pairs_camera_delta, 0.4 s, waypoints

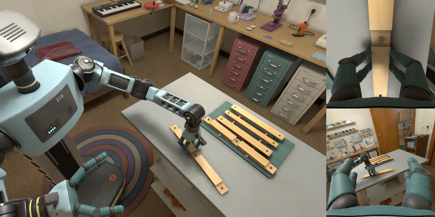R -132 185 472, 89 -26 37, 41 81 -42, 112, tips 19 -66 131, 19 66 131, -19 66 131, -19 -66 131. L 132 184 936, 2 74 68, -86 35 -36, 34, tips 19 25 131, 19 -25 132, -19 -25 132, -19 26 132. Base. Camera 1625, 3 -68 -73

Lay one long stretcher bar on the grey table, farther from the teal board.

R: position x=+0 y=+0 z=+0 rotation rx=+0.0 ry=+0.1 rz=+0.0 | L: position x=+1 y=-14 z=-15 rotation rx=-0.1 ry=+0.4 rz=+0.3 grip=-15 thumb thumb_x=+0 thumb_y=-12 thumb_z=-4 index index_x=+0 index_y=+17 index_z=-5 middle middle_x=+0 middle_y=+17 middle_z=-5 ring ring_x=+0 ring_y=-17 ring_z=-5 | base forward=+0 left=+0 turn_left=+0.0
